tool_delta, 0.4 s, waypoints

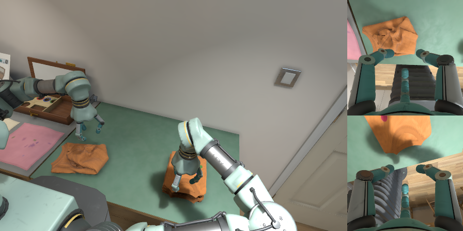R 91 633 408, 0 100 0, 49 0 -87, 55, tips 0 -36 147, 31 18 147, -31 18 147. L -303 626 611, 0 100 1, 95 -1 32, 55, tips 0 36 147, 31 -18 147, -31 -18 147. Base. Camera 819, 6 63 77, 100 -10 0

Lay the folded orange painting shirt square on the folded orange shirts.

R480415503498496516501t500500500i500499500m501500500 L481502519497505447500t500500500i500500500m500500500 B500500500
